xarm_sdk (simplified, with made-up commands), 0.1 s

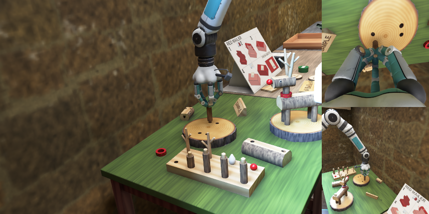R 595 -96 115, 1 1 -100, 90 43 2, 7, tips 0 -11 146, 12 -4 145, 7 9 146, -7 9 146, -10 -4 145. Base. Camera 33 832 544, 61 -70 -36, -78 -61 -13
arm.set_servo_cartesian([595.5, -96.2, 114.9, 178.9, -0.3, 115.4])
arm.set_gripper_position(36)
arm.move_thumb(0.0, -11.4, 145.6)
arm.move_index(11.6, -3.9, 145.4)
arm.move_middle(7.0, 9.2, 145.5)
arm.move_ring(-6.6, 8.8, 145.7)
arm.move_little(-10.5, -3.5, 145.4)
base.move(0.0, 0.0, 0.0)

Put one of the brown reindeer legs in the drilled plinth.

arm.set_servo_cartesian([594.2, -95.2, 101.3, 178.9, -0.3, 115.4])
arm.set_gripper_position(0)
arm.move_thumb(0.0, -2.8, 140.7)
arm.move_index(-0.3, 0.1, 138.3)
arm.move_middle(-2.0, -3.7, 135.6)
arm.move_ring(0.3, -0.1, 139.5)
arm.move_little(2.5, 1.4, 137.4)
